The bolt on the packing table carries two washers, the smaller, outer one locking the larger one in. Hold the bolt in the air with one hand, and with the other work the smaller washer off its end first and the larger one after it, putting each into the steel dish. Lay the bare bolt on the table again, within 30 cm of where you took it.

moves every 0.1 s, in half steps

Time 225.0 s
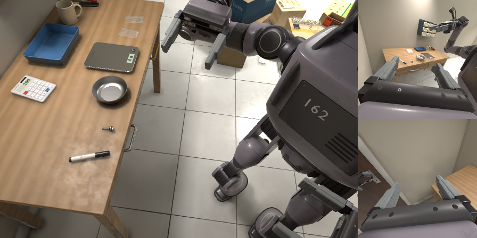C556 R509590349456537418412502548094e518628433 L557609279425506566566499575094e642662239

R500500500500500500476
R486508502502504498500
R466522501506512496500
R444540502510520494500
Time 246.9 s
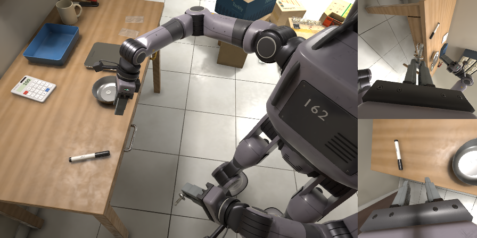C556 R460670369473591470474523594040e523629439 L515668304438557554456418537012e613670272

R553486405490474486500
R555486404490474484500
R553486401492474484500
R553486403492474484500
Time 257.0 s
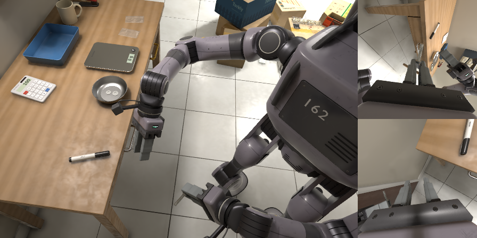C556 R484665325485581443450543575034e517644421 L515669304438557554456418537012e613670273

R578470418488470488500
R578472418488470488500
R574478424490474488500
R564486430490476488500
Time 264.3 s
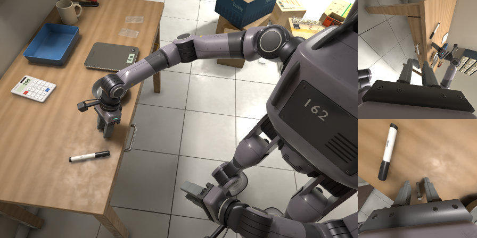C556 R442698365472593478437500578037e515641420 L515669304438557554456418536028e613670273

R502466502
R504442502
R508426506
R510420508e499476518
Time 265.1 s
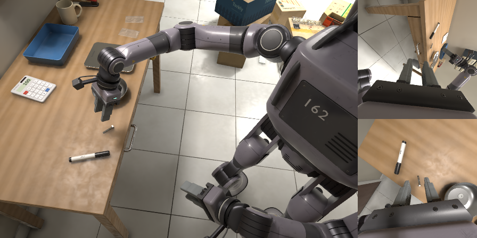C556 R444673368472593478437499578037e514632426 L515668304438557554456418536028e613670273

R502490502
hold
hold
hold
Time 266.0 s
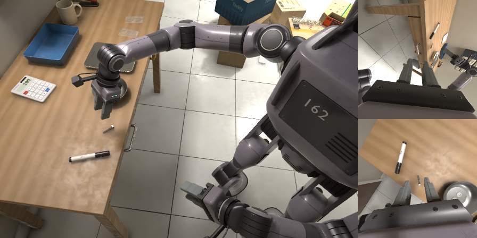C556 R445671368472593478437499578037e514632426 L515669304438557554456418536028e613670273

done
